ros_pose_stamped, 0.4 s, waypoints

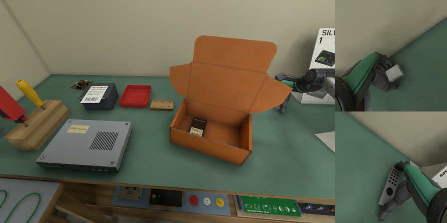R 718 -415 -1, 1 0 -100, 99 -11 1, 96, tips 15 -33 109, 21 127 110, 4 127 111, -12 127 108, -30 123 86. L 404 734 17, 1 -7 -100, 6 -100 7, 55, tips 15 -12 125, 21 -81 125, 4 -82 125, -12 -82 122, -27 -84 109. Base. Head 7 34. Camera 162 10 437, 71 10 -70, 12 -99 -2
right_pose: {position: {x: 0.7178, y: -0.4151, z: -0.0007}, orientation: {x: 0.746, y: 0.666, z: 0.003, w: 0.002}}
right_gripper: {position: 0.0960}
right_thumb: {thumb_x: 0.0148, thumb_y: -0.0330, thumb_z: 0.1092}
right_index: {index_x: 0.0209, index_y: 0.1268, index_z: 0.1100}
right_middle: {middle_x: 0.0039, middle_y: 0.1270, middle_z: 0.1108}
right_ring: {ring_x: -0.0123, ring_y: 0.1274, ring_z: 0.1077}
right_little: {little_x: -0.0300, little_y: 0.1230, little_z: 0.0860}
left_pose: {position: {x: 0.4037, y: 0.7343, z: 0.0168}, orientation: {x: 0.999, y: 0.031, z: 0.003, w: 0.035}}
left_gripper: {position: 0.0546}
left_thumb: {thumb_x: 0.0152, thumb_y: -0.0117, thumb_z: 0.1245}
left_index: {index_x: 0.0212, index_y: -0.0810, index_z: 0.1254}
left_middle: {middle_x: 0.0040, middle_y: -0.0817, middle_z: 0.1251}
left_ring: {ring_x: -0.0122, ring_y: -0.0825, ring_z: 0.1220}
left_little: {little_x: -0.0273, little_y: -0.0840, little_z: 0.1092}
base: {forward: 0.0000, left: 0.0000, turn_left: 0.000}
head: {pan: 0.120, tilt: 0.601}

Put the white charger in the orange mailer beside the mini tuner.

right_pose: {position: {x: 0.7185, y: -0.4141, z: 0.0022}, orientation: {x: 0.746, y: 0.666, z: 0.002, w: 0.003}}
right_thumb: {thumb_x: 0.0148, thumb_y: -0.0272, thumb_z: 0.1140}
right_index: {index_x: 0.0209, index_y: 0.1188, index_z: 0.1160}
right_middle: {middle_x: 0.0039, middle_y: 0.1212, middle_z: 0.1157}
right_ring: {ring_x: -0.0124, ring_y: 0.1204, ring_z: 0.1137}
right_little: {little_x: -0.0280, little_y: 0.1170, little_z: 0.0920}
left_pose: {position: {x: 0.4038, y: 0.7332, z: 0.0134}, orientation: {x: 0.999, y: 0.030, z: 0.001, w: 0.039}}
left_gripper: {position: 0.0476}
left_thumb: {thumb_x: 0.0152, thumb_y: -0.0167, thumb_z: 0.1245}
left_index: {index_x: 0.0212, index_y: -0.0760, index_z: 0.1253}
left_middle: {middle_x: 0.0040, middle_y: -0.0767, middle_z: 0.1251}
left_ring: {ring_x: -0.0122, ring_y: -0.0774, ring_z: 0.1220}
left_little: {little_x: -0.0273, little_y: -0.0790, little_z: 0.1092}
base: {forward: -0.0002, left: -0.0001, turn_left: 0.000}
head: {pan: 0.118, tilt: 0.601}
